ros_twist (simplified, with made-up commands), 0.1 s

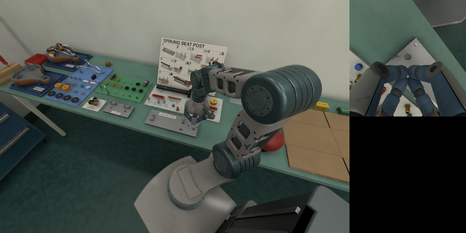R 264 -242 874, 0 0 -100, 81 58 0, 5, tips 0 -12 158, 12 0 158, 0 12 158, -12 0 158. Camera -3 115 1465, 47 -39 -79, -64 -77 0

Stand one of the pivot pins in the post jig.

twist: {linear: {x: 0.065, y: 0.002, z: 0.037}, angular: {x: -0.01, y: -0.01, z: -0.66}}
gripper: {position: 0.020}
thumb: {thumb_x: 0.000, thumb_y: 0.000, thumb_z: 0.000}
index: {index_x: 0.000, index_y: 0.000, index_z: 0.000}
middle: {middle_x: 0.000, middle_y: 0.000, middle_z: 0.000}
ring: {ring_x: 0.000, ring_y: 0.000, ring_z: 0.000}
